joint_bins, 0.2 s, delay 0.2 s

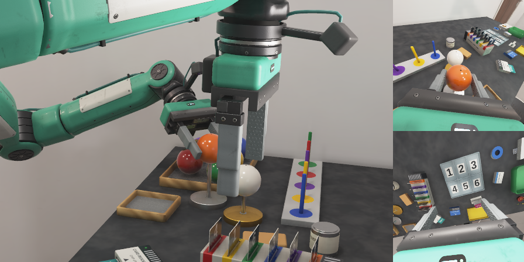R joints 104 10 -89 68 -78 98 -121, 662 7 269, 0 0 -100, 0 -100 0, 110. L joints -17 48 39 110 98 -72 -46, 486 511 115, 66 -56 -50, -64 -77 0, 59. Torso joints 563. Camera 794 -594 480, -28 92 -28, 95 30 4

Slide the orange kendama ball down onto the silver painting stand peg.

128 128 128 128 128 128 128 255 127 127 128 128 127 129 127 113 128
